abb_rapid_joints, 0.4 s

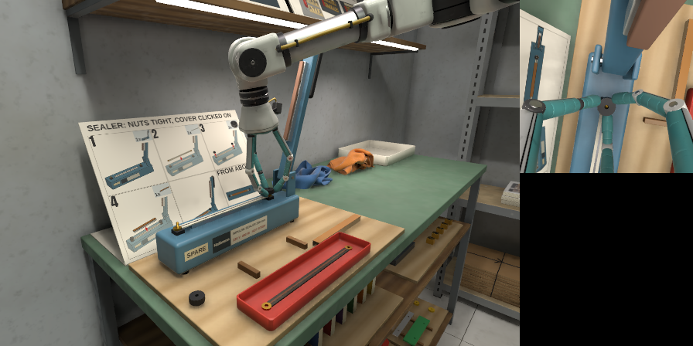R joints 95 43 -111 89 86 -81 -110, 639 -336 104, -2 -21 -98, -92 39 -7, 19, tips 0 -15 199, 15 6 199, -13 9 199. Torso joints 409. Camera 198 204 342, 63 -73 -28, -76 -65 0
MoveAbsJ [95.3,42.7,-111.3,88.6,85.6,-81.2,-110.1], vmax, fine, tool0;
g_MoveTo 18.7;
Set_thumb [0.0,-14.9,199.0];
Set_index [15.1,6.1,198.9];
Set_middle [-13.3,9.2,199.2];
Set_torso [409.0];

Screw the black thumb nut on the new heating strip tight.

MoveAbsJ [93.9,42.9,-109.6,88.7,84.3,-82.0,-47.5], vmax, fine, tool0;
g_MoveTo 3.7;
Set_thumb [0.0,-6.6,196.3];
Set_index [3.2,3.1,195.7];
Set_middle [-3.7,0.6,195.1];
Set_torso [411.1];
